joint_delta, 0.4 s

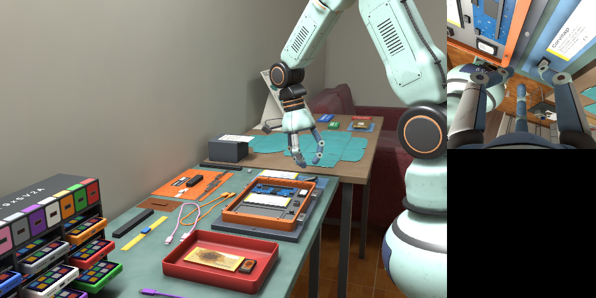R joints 29 12 120 3 54 67, 268 -169 84, -25 8 -96, -13 -99 -5, 31, tips 0 -23 147, 20 12 147, -20 12 146. Torso joints 192. Base. Camera 43 994 445, 37 -89 -26, -93 -37 -3

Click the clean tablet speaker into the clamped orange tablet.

R552566459486487556501t500500500i500500500m500500500
